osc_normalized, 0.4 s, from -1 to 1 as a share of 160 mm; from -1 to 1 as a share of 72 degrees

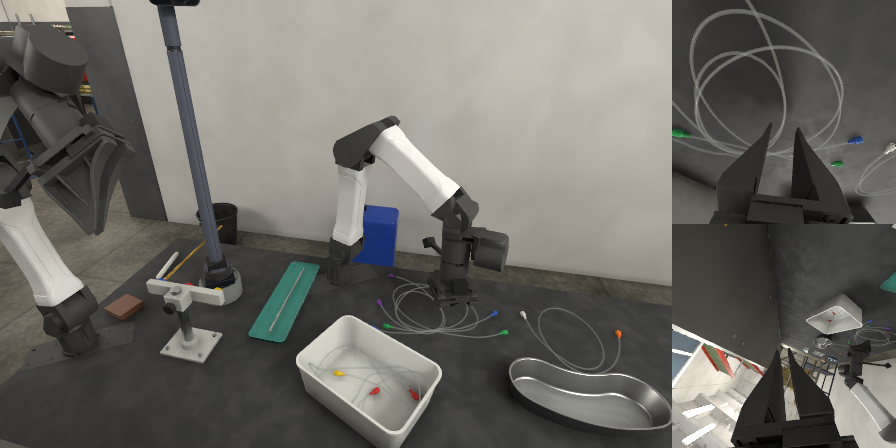R 281 -144 373, 65 39 -65, -76 38 -52, 11. L 271 474 31, 9 2 -100, 35 94 5, 31. Camera 777 -7 602, -81 33 -49, 38 92 0

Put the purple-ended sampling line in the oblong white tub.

[0.000, 0.000, 0.000, 0.000, 0.000, 0.000, 0.70, -0.033, 0.034, -0.113, 0.001, 0.000, 0.014, 0.17]
